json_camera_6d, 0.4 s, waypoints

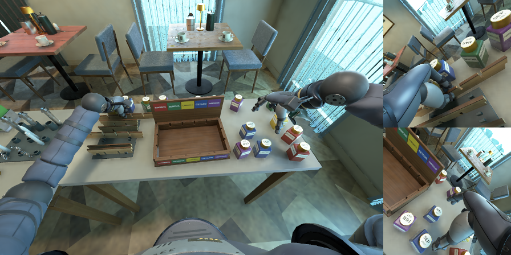R 267 -31 514, 0 63 77, -37 -72 59, 96, tips 15 -11 123, 23 106 124, 6 106 125, -10 40 66, -21 39 59. L -330 -68 715, 0 53 85, 9 84 -53, 3, tips 15 -35 124, 24 -51 126, 7 -54 125, -10 -40 61, -22 -39 56. Base. Head -5 51. Camera 552, 0 -63 -78
{"right": {"position": [0.267, -0.031, 0.514], "rotation": [-0.930, 0.284, -0.232, -0.367, -0.721, 0.588], "gripper": 0.096, "thumb": [0.015, -0.011, 0.123], "index": [0.023, 0.106, 0.124], "middle": [0.006, 0.106, 0.125], "ring": [-0.010, 0.040, 0.066], "little": [-0.021, 0.039, 0.059]}, "left": {"position": [-0.330, -0.068, 0.715], "rotation": [0.996, -0.073, 0.051, 0.089, 0.843, -0.530], "gripper": 0.003, "thumb": [0.015, -0.035, 0.124], "index": [0.024, -0.051, 0.126], "middle": [0.007, -0.054, 0.125], "ring": [-0.010, -0.040, 0.061], "little": [-0.022, -0.039, 0.056]}, "base": [0.000, 0.000, 0.000], "head": [-0.086, 0.887]}

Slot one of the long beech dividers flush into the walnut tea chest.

{"right": {"position": [0.267, -0.031, 0.514], "rotation": [-0.931, 0.283, -0.231, -0.366, -0.719, 0.590], "gripper": 0.096, "thumb": [0.015, -0.012, 0.123], "index": [0.023, 0.106, 0.124], "middle": [0.006, 0.105, 0.125], "ring": [-0.010, 0.040, 0.067], "little": [-0.021, 0.039, 0.059]}, "left": {"position": [-0.330, -0.092, 0.686], "rotation": [0.996, -0.072, 0.051, 0.088, 0.843, -0.530], "gripper": 0.000, "thumb": [0.015, -0.040, 0.124], "index": [0.023, -0.051, 0.125], "middle": [0.007, -0.053, 0.125], "ring": [-0.010, -0.040, 0.061], "little": [-0.021, -0.040, 0.055]}, "base": [0.000, 0.000, 0.001], "head": [-0.084, 0.885]}
